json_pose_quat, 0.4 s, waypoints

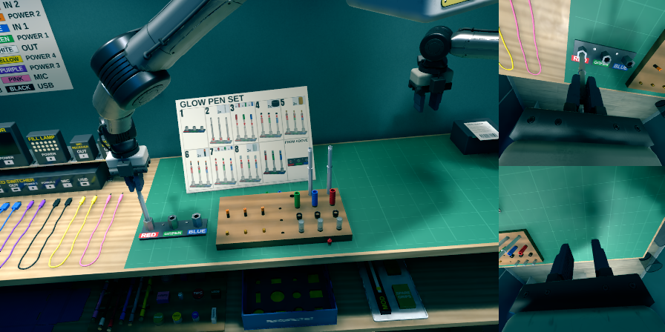R 210 -260 249, 0 0 -100, -39 -92 0, 32. L 448 530 170, 0 0 -100, -45 -89 0, 10. Base. Camera -465 608 770, 75 -34 -56, -47 -88 -9
{"right": {"position": [0.210, -0.260, 0.249], "rotation": [0.000, 0.980, -0.199, 0.000], "gripper": 0.032}, "left": {"position": [0.448, 0.530, 0.170], "rotation": [0.000, -0.972, 0.233, 0.000], "gripper": 0.010}, "base": [0.000, 0.000, 0.000]}

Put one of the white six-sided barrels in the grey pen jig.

{"left": {"position": [0.447, 0.530, 0.168], "rotation": [0.001, -0.971, 0.237, -0.001], "gripper": 0.027}}
